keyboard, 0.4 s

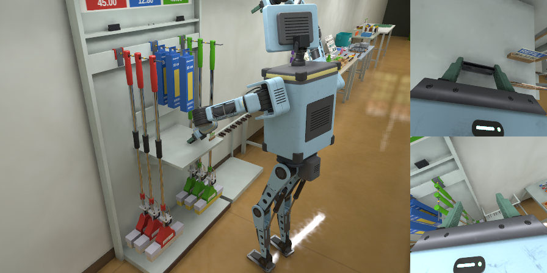R 329 157 2001, -59 49 64, 74 1 67, 76. L -83 940 1759, -58 71 41, 57 -1 82, 68. Base. Camera 961, 0 46 89, 100 0 0

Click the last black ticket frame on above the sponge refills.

L> z12
